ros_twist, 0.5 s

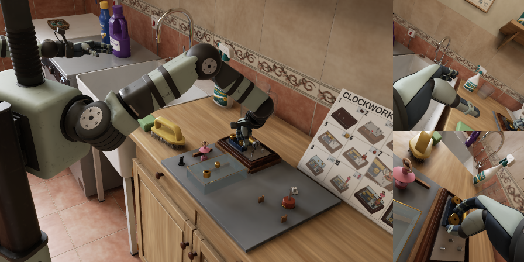R 527 -407 73, 0 0 -100, 75 66 0, 31, tips 12 18 104, 20 61 105, 6 61 105, -8 34 55. L 534 201 271, 19 -97 -15, -98 -19 0, 81, tips 13 10 103, 18 -89 104, 3 -89 105, -11 -90 102. Base. Camera -514 -808 761, 75 42 -51, 50 -86 3

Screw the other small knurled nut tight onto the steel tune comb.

right_twist: {linear: {x: -0.001, y: -0.003, z: 0.000}, angular: {x: 0.00, y: 0.01, z: 0.80}}
right_gripper: {position: 0.031}
right_thumb: {thumb_x: 0.000, thumb_y: 0.000, thumb_z: 0.000}
right_index: {index_x: 0.000, index_y: 0.000, index_z: 0.000}
right_middle: {middle_x: 0.000, middle_y: 0.000, middle_z: 0.000}
right_ring: {ring_x: 0.000, ring_y: 0.000, ring_z: 0.000}
left_twist: {linear: {x: 0.000, y: -0.001, z: 0.000}, angular: {x: 0.00, y: 0.00, z: 0.00}}
left_gripper: {position: 0.081}
left_thumb: {thumb_x: 0.000, thumb_y: 0.000, thumb_z: 0.000}
left_index: {index_x: 0.000, index_y: 0.000, index_z: 0.000}
left_middle: {middle_x: 0.000, middle_y: 0.000, middle_z: 0.000}
left_ring: {ring_x: 0.000, ring_y: 0.000, ring_z: 0.000}
cmd_vel: {linear: {x: 0.000, y: 0.000}, angular: {z: 0.000}}
